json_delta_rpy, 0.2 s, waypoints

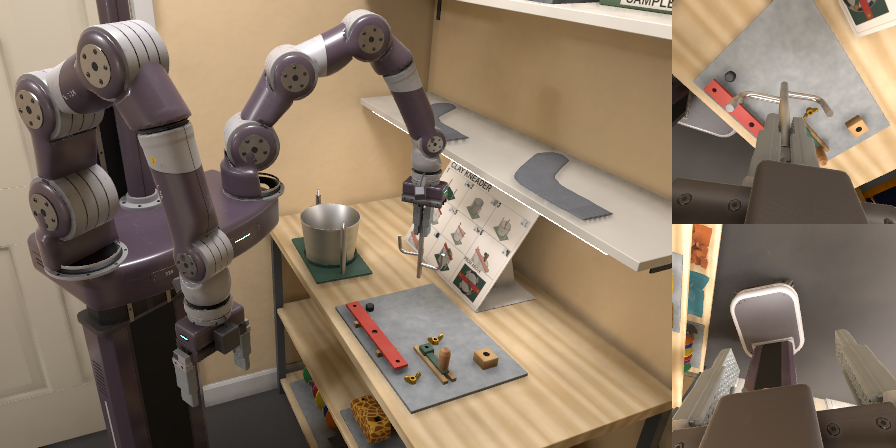R 319 -144 259, 0 0 -100, 0 -100 0, 94. L 296 505 255, 1 1 -100, 98 21 1, 12. Base. Camera 894 -563 882, -56 69 -45, 78 63 1

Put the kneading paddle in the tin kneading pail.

{"right": {"position": {"x": -0.2, "y": -0.1, "z": 0.1}, "rotation": {"roll": 0.0, "pitch": -0.1, "yaw": 0.0}}, "left": {"position": {"x": -50.3, "y": 12.8, "z": 16.9}, "rotation": {"roll": -0.4, "pitch": 0.7, "yaw": -11.0}, "grip": 0.00}, "base": {"forward": -0.1, "left": 0.0, "turn_left": 0.0}}
